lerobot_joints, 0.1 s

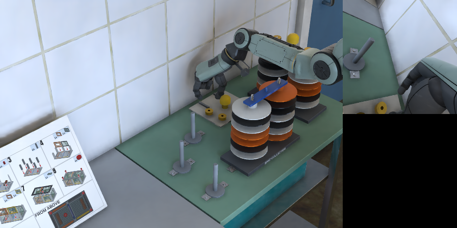R joints -7 31 56 26 -58 -62, 735 158 89, 13 -9 -99, 54 84 -1, 25, tips 20 26 148, 20 87 150, 8 53 90, -13 49 80. Torso joints 794. Base. Camera -613 1113 1213, 70 -41 -59, -53 -85 -3
{"j1.pos": -6.6, "j2.pos": 30.6, "j3.pos": 55.8, "j4.pos": 26.4, "j5.pos": -58.0, "j6.pos": -62.2, "grip.pos": 22, "thumb_x.pos": 19.6, "thumb_y.pos": 25.5, "thumb_z.pos": 148.5, "index_x.pos": 19.7, "index_y.pos": 87.0, "index_z.pos": 150.1, "middle_x.pos": 7.9, "middle_y.pos": 52.5, "middle_z.pos": 89.8, "ring_x.pos": -13.3, "ring_y.pos": 48.7, "ring_z.pos": 79.7, "t1.pos": 794.2, "forward.pos": 0.0, "left.pos": 0.0, "turn_left.pos": 0.0}

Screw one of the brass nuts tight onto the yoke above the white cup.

{"j1.pos": -6.4, "j2.pos": 31.1, "j3.pos": 53.2, "j4.pos": 27.9, "j5.pos": -56.6, "j6.pos": -65.4, "grip.pos": 21, "thumb_x.pos": 19.8, "thumb_y.pos": 25.0, "thumb_z.pos": 148.4, "index_x.pos": 19.7, "index_y.pos": 86.4, "index_z.pos": 150.0, "middle_x.pos": 7.8, "middle_y.pos": 52.8, "middle_z.pos": 89.9, "ring_x.pos": -13.3, "ring_y.pos": 48.7, "ring_z.pos": 79.8, "t1.pos": 794.2, "forward.pos": 0.0, "left.pos": 0.0, "turn_left.pos": 0.0}
